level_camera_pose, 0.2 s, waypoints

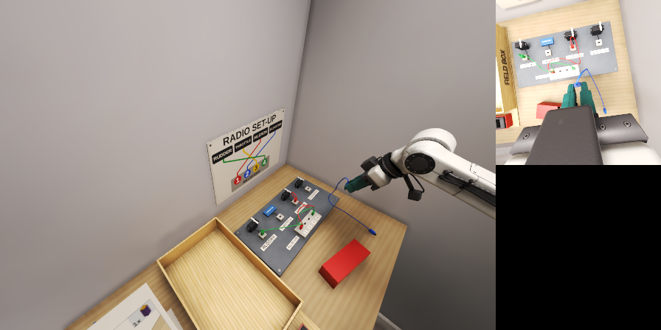R 338 425 434, -35 88 34, 69 0 72, 12. Base. Head -45 38. Camera 653, 0 61 79, 100 0 0
R584606358465588534569500572012 B500500500 E500500

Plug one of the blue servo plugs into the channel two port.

R572617357465587534569500572000 E501500
